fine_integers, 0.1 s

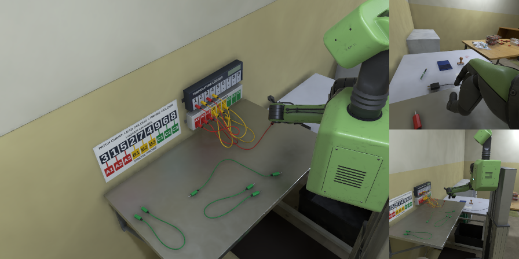R 281 -568 58, 22 -48 -85, -83 -56 10, 9, tips 17 30 106, 18 64 108, 6 44 74, -10 40 66. Base. Camera 92 643 1030, 38 -66 -65, -89 -44 -8
28099,-56751,5796,24326,-12510,6065,886,1747,3010,10615,1779,6426,10786,602,4367,7405,-1028,4040,6604,0,0,0

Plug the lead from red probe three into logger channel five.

30940,-58444,5183,24114,-13872,4679,913,1751,2927,10618,1766,6415,10739,599,4382,7431,-1032,4068,6589,0,0,0
